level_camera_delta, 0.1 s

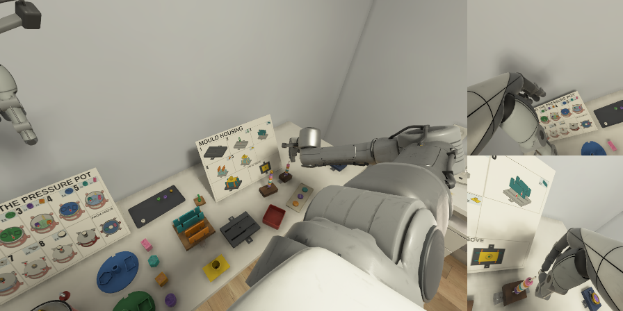R 273 654 725, 0 100 5, 9 -5 99, 0, tips 18 41 122, 20 62 124, 7 48 68, -12 46 61. L -375 199 313, 0 100 0, 78 0 -62, 104, tips 9 10 133, 25 -112 135, 6 -113 135, -11 -113 131. Base. Camera 803, 0 66 75, 100 0 0

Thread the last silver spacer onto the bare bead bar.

R500502500500500500500t501509496i501490495m500500501r500500500 L500500500 B500500500
